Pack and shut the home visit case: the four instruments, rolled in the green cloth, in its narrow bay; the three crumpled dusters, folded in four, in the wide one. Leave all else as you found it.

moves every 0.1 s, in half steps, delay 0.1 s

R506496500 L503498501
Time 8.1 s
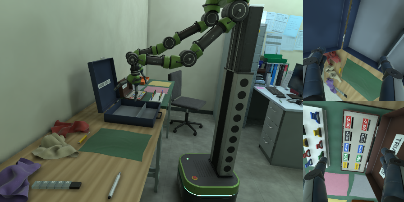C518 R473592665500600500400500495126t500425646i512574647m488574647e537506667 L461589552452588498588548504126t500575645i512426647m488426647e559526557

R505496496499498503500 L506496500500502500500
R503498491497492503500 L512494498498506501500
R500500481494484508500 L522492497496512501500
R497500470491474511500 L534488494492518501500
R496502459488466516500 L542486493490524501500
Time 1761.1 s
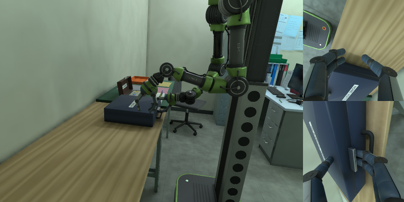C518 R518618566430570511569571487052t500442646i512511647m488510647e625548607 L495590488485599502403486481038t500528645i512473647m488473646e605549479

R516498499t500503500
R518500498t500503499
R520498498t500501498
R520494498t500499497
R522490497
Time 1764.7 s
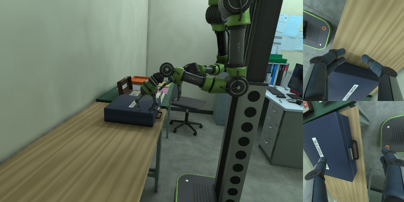C518 R535590573466594509590535475126t500424646i512574646m488574647e640541615 L495590488485599502403486481038t500528645i512473647m488473646e605549479

R497460530495512478500
R499470523496510482500
R499478515496508489500
R501488508
hold
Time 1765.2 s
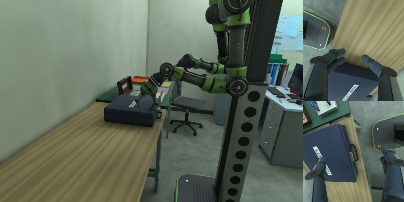C518 R535582579481598507592521466126t500424646i512574646m488574647e639544606 L495590488485599502403486481038t500528645i512473647m488473646e605549479

hold
hold
hold
hold
hold
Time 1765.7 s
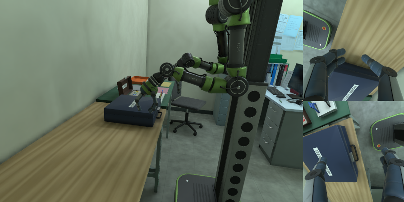C518 R535582580482598507592520465126t500424646i512574646m488574647e638544605 L495590488485599502403486481038t500528645i512473647m488473646e605549479

hold
hold
hold
hold
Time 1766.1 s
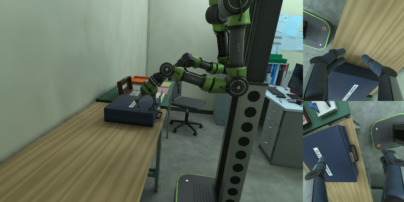C518 R535582580482598507592520465126t500424646i512574646m488574647e638544605 L495590488485599502403486481038t500528645i512473647m488473646e605549479

hold
hold
hold
hold
hold
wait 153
done
